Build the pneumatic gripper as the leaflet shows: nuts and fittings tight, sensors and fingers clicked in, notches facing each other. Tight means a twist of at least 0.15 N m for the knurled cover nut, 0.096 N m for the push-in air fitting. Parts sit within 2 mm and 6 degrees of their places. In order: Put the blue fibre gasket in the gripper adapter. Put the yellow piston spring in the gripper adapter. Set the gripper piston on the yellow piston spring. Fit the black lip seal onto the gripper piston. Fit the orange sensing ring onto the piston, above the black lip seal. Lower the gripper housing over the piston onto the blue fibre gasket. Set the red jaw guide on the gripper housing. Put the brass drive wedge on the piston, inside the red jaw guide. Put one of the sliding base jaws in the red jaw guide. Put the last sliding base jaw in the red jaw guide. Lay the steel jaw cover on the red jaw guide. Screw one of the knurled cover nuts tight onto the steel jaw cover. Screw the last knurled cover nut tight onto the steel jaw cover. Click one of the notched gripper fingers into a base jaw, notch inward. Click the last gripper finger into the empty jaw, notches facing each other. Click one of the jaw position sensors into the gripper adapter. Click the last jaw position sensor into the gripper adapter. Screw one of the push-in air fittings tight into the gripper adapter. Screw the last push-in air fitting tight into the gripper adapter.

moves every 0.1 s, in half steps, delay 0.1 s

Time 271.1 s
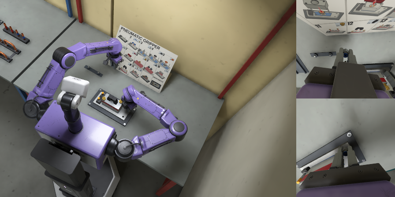C562 R519874419500600500556500417017e581810363 L493861489500600500571500430017e433775440

R498502500500664500500 Le494502503
R498502500500664502500
R498502500500664502500
R498502500500656502500
R498502500500616502500
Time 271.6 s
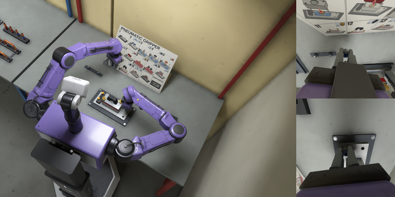C562 R519874419500600500454500411017e581816363 L493861489500600500571500430017e433775440

R498502500500570500500
hold
hold
hold
hold
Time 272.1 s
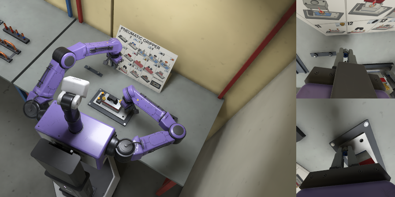C562 R519874419500600500423500437017e581819362 L493861489500600500571500430017e433775440

R500500500
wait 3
R498500500500452500512
R498502500500404500500
R498502500500362500500
R500500500500344500500
